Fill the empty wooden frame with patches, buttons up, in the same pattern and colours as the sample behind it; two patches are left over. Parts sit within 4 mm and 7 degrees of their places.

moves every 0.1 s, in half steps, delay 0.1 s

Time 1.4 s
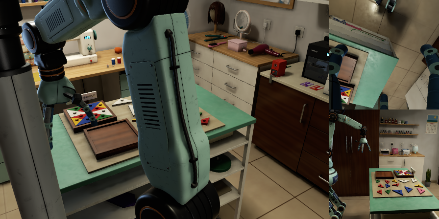C529 R430602415501600500407501464142t500418647i571541647m429541647e493510363

hold
R500492500
R500478502e500478500
R500466502e498460500
R497466504e496454501
R500484502e496470501
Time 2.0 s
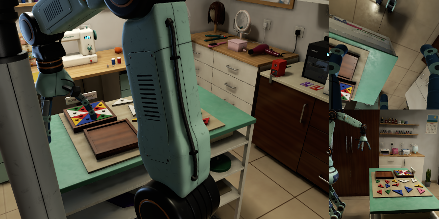C529 R430595416500600500407501464142t500418647i571541647m429541647e493503363

R501496496
hold
hold
hold
hold
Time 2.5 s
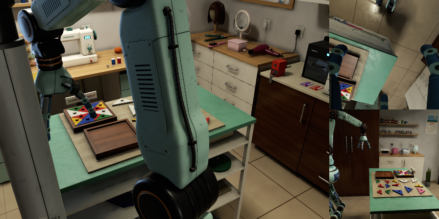C529 R430595415501600500407501464142t500418647i571541647m429541647e492502363

R518510515500506500500t500509500i492495500m508495500
R540520527500514500500t500512500i490494500m510494500
R558526538500520500500t500511500i490495500m510495500
R571532549500524500500t500508499i491495499m509495499
R580536556500528500500t500506500i491495500m509495500
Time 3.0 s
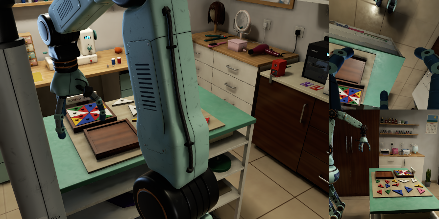C529 R441600423500600500403500477120t500432647i559534647m441534647e494502364

R583540559500530498500t500505500i491494500m509494500
R583540559502530498500t500506500i490494500m510494500
R580538556502528498500t500507500i490494500m510494500
R567530546502522498500t500508500i490495500m510495500
R549522535500516498500t500508500i490494500m510494500
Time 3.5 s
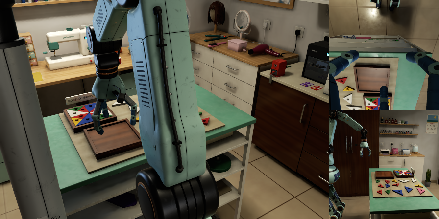C529 R462610438500600500400500502091t500442647i544525647m456525647e494503370

R525512519500510498500t500508500i490494500m510494500
R507504505t500508500i490494500m510494500
Rt500508500i489494500m511494500
Rt500511500i489494500m511494500
Rt500512500i489494500m511494500
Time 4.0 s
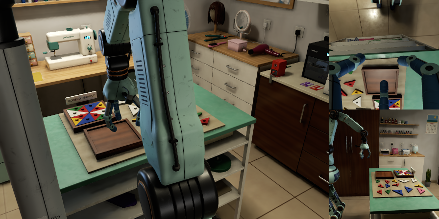C529 R466612440501600500400501506063t500453647i531518647m469518647e494504372

Rt500512500i494496500m506496500
Rt500512500i495497500m505497500 B500499504
Rt500513500i496498500m504498500 B499497509
R502500500t500501499i497498499m503498499 B498495515
Rt500504498i492496497m508496497 B498493521
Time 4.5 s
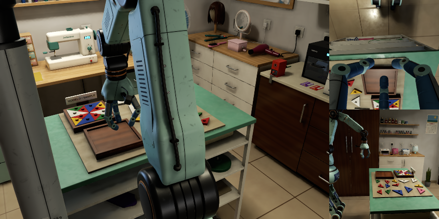C529 R465612439501600500400501504034t500472647i521512647m479512647e495504371

Rt500502500i499499500m501500500 B498491526
Rt500506500i496498499m504498499 B497490532
Rt500506499i496497498m504497498 B496488537
Rt500500501i502501501m498501501 B496486542
Rt500501501 B496485547
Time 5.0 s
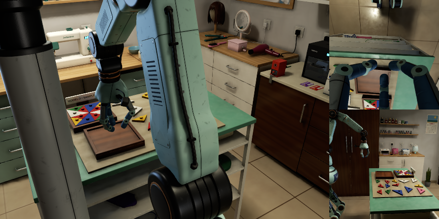C529 R460612434501600500400501491023t500477646i515509645m485509645e498504371

B495483552
B495481556
B495480561
B495479564
B494477569
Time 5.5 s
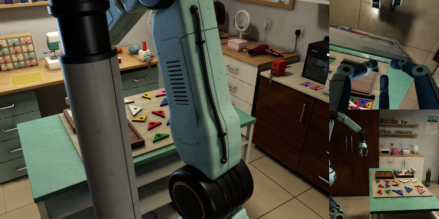C529 R453612425501600500405501470029t500477647i519511647m481511647e504504371

B494476572
R502500500500500502500 B494475575
R500500502 B493475577
B493474579
B493473583
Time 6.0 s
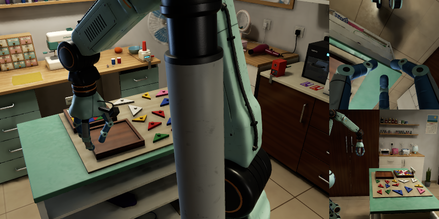C529 R448612413501600500415501447029t500477647i519511647m481511647e510504373

B494472583
B494472586
B493472586
B493471587
B493471586
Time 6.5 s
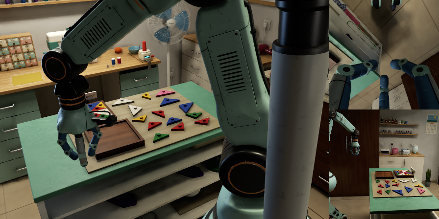C529 R447612394500600501439501421029t500477647i519511647m481511647e519504379

B493471587
B493472586
B493472585
B494473582
B494473582
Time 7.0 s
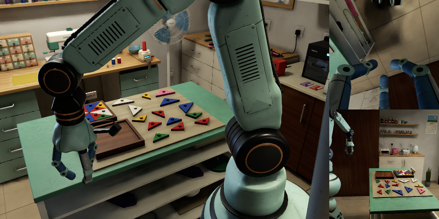C529 R451612377500600501467501406029t500477647i519511647m481511647e525504386

B494474579
B493475576
B494476573
B494477571
B494478568
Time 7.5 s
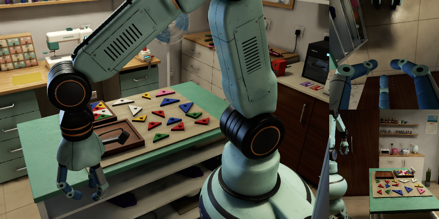C529 R459612365500600501495501400029t500477647i519511647m481511647e527504394

B494479564
B495480560
B495482554
B496484550
B496485545
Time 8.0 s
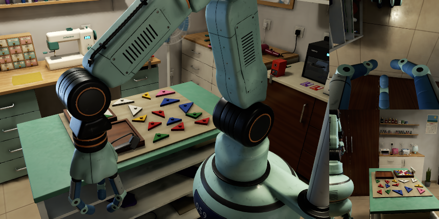C529 R467612357500600501515501401029t500477647i519511647m481511647e528504399

B496486541
B496489535
B497491530
B498492525
B498493519
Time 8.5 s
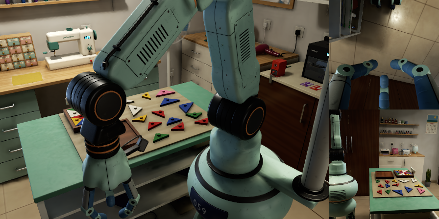C529 R473612353500600501529501404029t500477647i519511647m481511647e528504403

B499495513
B499498507
hold
hold
hold
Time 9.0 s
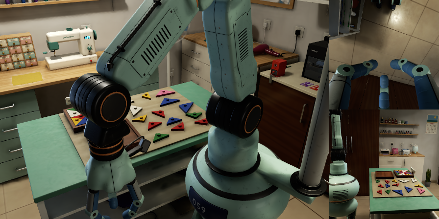C529 R474612352500600500531500405029t500477647i519511647m481511647e527504404

hold
R501500520500510500500
R501500543500520500500
R500500569500530500500
R499500589500540500500
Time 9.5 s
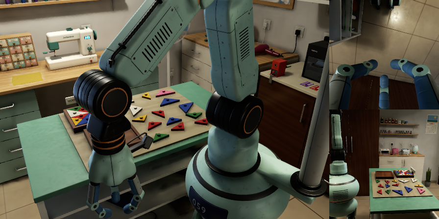C529 R474612358500600500522500402029t500477647i519511647m480511647e529503406

R500500608500550500500
R499500622500558500500
R500500630502560500500
R499500634502562498500
R500500632502562498500
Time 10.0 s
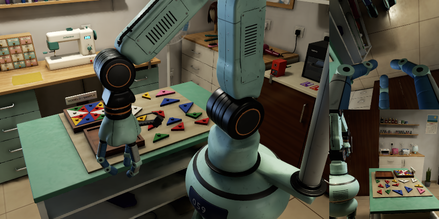C529 R474612389500600499472499404029t500477647i519511647m481511647e540500416

R500500632502562500500
R499500634504562501500
R498500632504560501500
R497500633502560498500
R500500632502560498500
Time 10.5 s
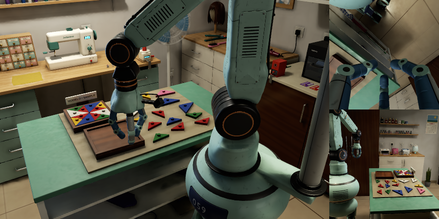C529 R474612428500600499421499438029t500477647i519511647m481511647e545500415

R499500634502562498500
R499500636504562499500
R499500636504562501500
R497500633502560500500
R500500632502560498500
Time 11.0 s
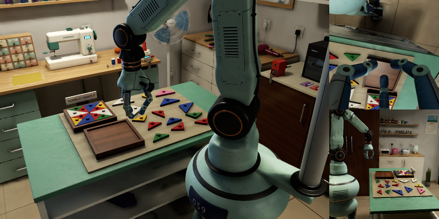C529 R474612464500600498400500491029t500477647i519511647m480511647e532501421

R499500634502562498500
R499500634502562498500
R497500633502560500500
R497500633504560501500
R499504634502562498500
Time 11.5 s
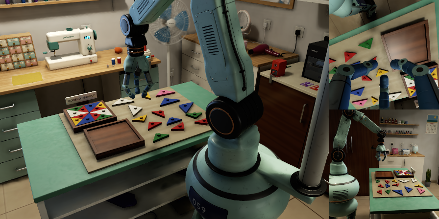C529 R474612495500600499409500541029t500477647i519511647m480511647e522504435

R498522628502560498500
R498546619502554500500
R498578593502542500500
R499602563502528500500
R498600534502516500500
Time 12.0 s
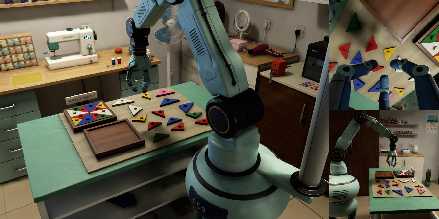C529 R474627526500600499439501579029t500477647i519511647m480511647e511517463

R498580514
R497552504
R498530500502500500500
hold
R500504500
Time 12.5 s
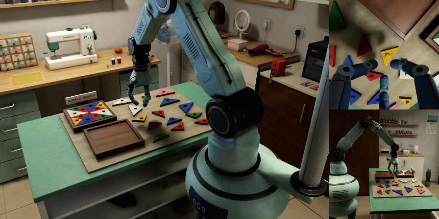C529 R474640528500600500441500581029t500477647i519511647m480511647e507522469

hold
hold
R492512509500502498500
R487528514500504498500
R490548512
R495558507
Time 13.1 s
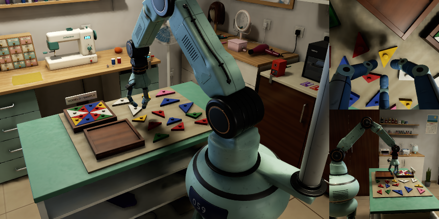C529 R472644530501600500443501582029t500477647i519511647m480511647e505524471

R497546504
R500528500
hold
R500502500
hold
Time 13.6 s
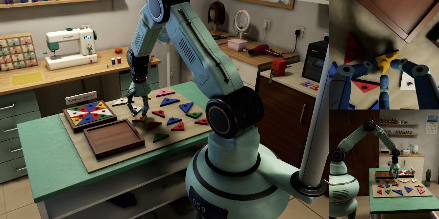C529 R472653530501600500443500582029t500477647i519511647m480511647e502530475

hold
R500516500500502498500t500506500i495497500m505497500
R500532500
R500530500t500506500i495497500m505497500
R500518500t500506500i495497500m505497500
Rt500505500i495497500m505497500
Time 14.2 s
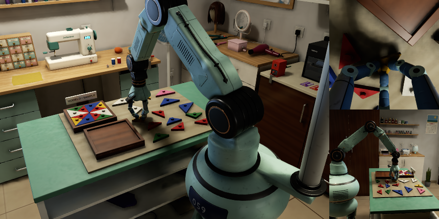C529 R472658530502600500443501582018t500484647i515508647m485509647e501532477

Rt500506500i495497500m505497500
Rt500500499i495497500m505497500
R502502500t500503498i496498498m504498498
R502492500t500507496i492496495m508496495
R500476498500498500500
R492452488500492500500
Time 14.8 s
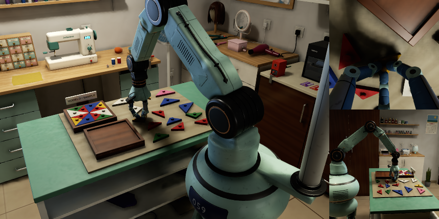C529 R472657530501600500443501582010t500487647i511506647m489506647e501532477

R482438473500482500500
R463446443500460500500m507496496
R446460416500438500500
R432478399500424500500
R426492390498418500500
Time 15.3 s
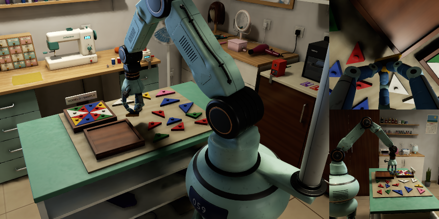C529 R462644516501600501418500557009t500487646i511506647m489506647e500522462

R426498388498416500500
R426500388498418500500
R428502390498420500500
R433506397498424500500
R445512417498438500500
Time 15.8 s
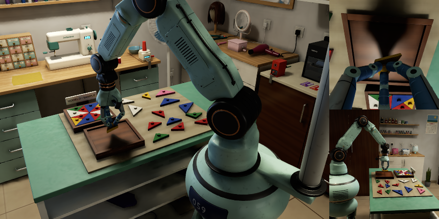C529 R445644489501600501400501491009t500487646i511506647m489506647e494521449

R460518438498454500500
R478518466498474500500
R492516488
hold
hold
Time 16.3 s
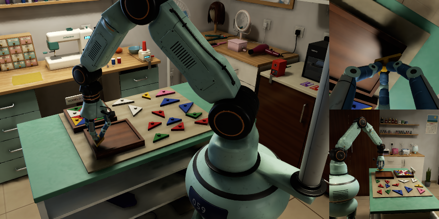C529 R436648475502600500410502456009t500487646i511507647m489506647e488523443

hold
R504502501500500502500
R508506499502500502500
R506508499502500502500
R502510498
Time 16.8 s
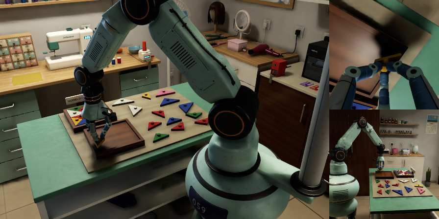C529 R437649475500600501410501456009t500487646i511507647m489506647e488523443

R500516500t500505498i493495496
R500520500
R498518498
R496514497
R498508498
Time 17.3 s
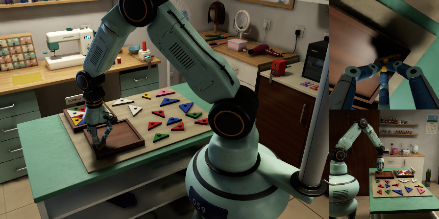C529 R436653474500600501410501456010t500487647i511506647m489506647e486525444

hold
hold
R500500500t500503499i496498498m504498498
R500498500t500500499i499500500m501500500
Rt500498500i502501500m498501500
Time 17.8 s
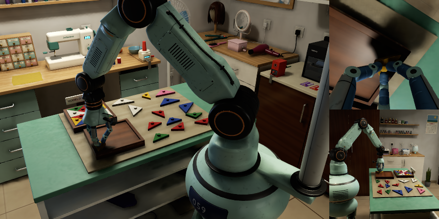C529 R436654474500600501410501456010t500487647i512506647m489507647e486525444

R500496500t500496500i504502500m496502500
R500486502t500490500i508505499m491505499
R501474508500502500500t500492500
R502470533500508500500i505503500m495503500
R505474564500514502500
